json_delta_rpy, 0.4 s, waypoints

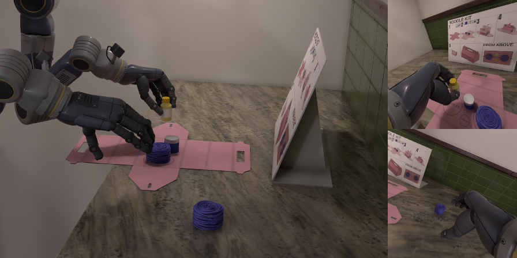R 423 -351 1080, 32 34 -88, 94 1 34, 81, tips 15 -1 125, 21 95 126, 4 95 126, -12 95 122, -27 96 107. L 436 109 1021, 54 -16 -83, -65 -70 -30, 22, tips 15 -26 124, 21 -64 126, 4 -62 125, -12 -56 121, -28 -58 109. Base. Camera 643 -1388 1470, -8 94 -32, 99 10 4

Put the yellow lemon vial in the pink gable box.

{"right": {"position": {"x": 0.4, "y": 1.1, "z": 0.0}, "rotation": {"roll": -0.1, "pitch": 0.2, "yaw": 0.1}, "thumb": {"thumb_x": -0.3, "thumb_y": -0.4, "thumb_z": -0.2}, "index": {"index_x": 0.0, "index_y": 0.6, "index_z": -0.1}, "middle": {"middle_x": 0.0, "middle_y": 0.2, "middle_z": 0.0}, "ring": {"ring_x": 0.1, "ring_y": -0.3, "ring_z": -0.1}, "little": {"little_x": -0.7, "little_y": 0.3, "little_z": -0.3}}, "left": {"position": {"x": -38.2, "y": -34.5, "z": -15.9}, "rotation": {"roll": 0.0, "pitch": 0.1, "yaw": 0.1}, "grip": 0.07, "thumb": {"thumb_x": 2.1, "thumb_y": -15.1, "thumb_z": -4.0}, "index": {"index_x": -0.7, "index_y": 10.7, "index_z": -3.0}, "middle": {"middle_x": 0.3, "middle_y": 4.4, "middle_z": -1.7}, "ring": {"ring_x": 0.0, "ring_y": 0.1, "ring_z": 0.0}, "little": {"little_x": 0.2, "little_y": -0.8, "little_z": 0.0}}, "base": {"forward": 0.7, "left": -0.2, "turn_left": 0.0}}
